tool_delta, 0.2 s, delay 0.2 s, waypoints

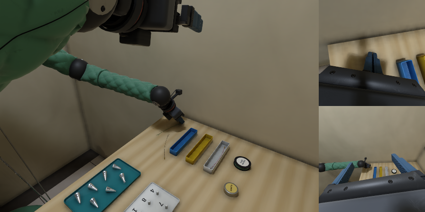R 11 47 379, 43 28 86, 90 -3 -44, 110. L 111 550 804, 51 81 28, 49 0 -87, 2. Camera 566, 0 50 87, 100 0 0

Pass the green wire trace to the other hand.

R493495511500500500495 L509500488500500500498
